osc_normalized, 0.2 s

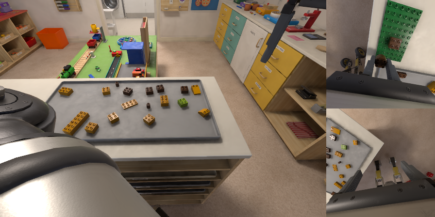R 403 8 317, 0 0 -100, 0 -100 0, 110. L -61 618 59, 0 0 -100, 75 66 0, 30. Base. Head 40 46. Camera 101 52 430, 53 45 -72, 64 -76 0

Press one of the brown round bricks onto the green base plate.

[0.000, 0.000, 0.000, 0.000, 0.000, 0.000, -1.00, -0.008, 0.002, -0.014, 0.000, 0.000, 0.000, 0.99, 0.000, 0.000, 0.000, 0.000, 0.000]
